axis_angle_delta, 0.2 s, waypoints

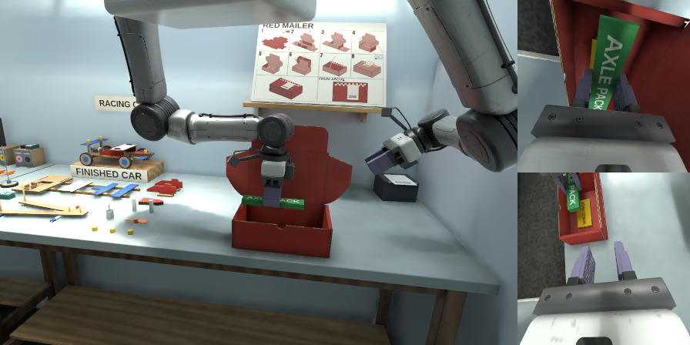R 393 -215 197, -31 75 -59, 92 38 0, 33. L 222 -16 112, -1 0 -100, 92 39 0, 34. Base. Camera -441 -357 395, 83 48 -28, 51 -86 4

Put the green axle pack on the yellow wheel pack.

right position: 0.0 0.0 0.0
left position: 0.9 -2.0 -0.1; rotation: -0.65 -0.74 -0.19 0.2; gripper: 3.2
